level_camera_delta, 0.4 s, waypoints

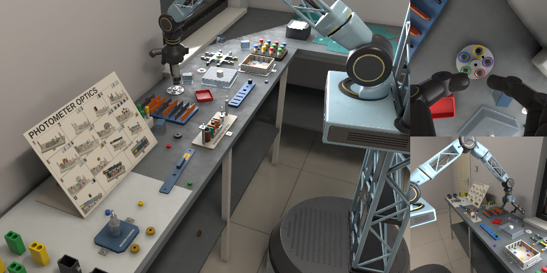R -146 822 1616, -3 99 14, -22 -14 96, 24, tips 0 -25 158, 30 122 159, 0 22 160, -30 125 157. Base. Camera 888, -1 58 82, 100 1 0

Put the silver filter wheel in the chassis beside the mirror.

R499552501499500501501t500500500i500503498m500500500r500500500 B500500500
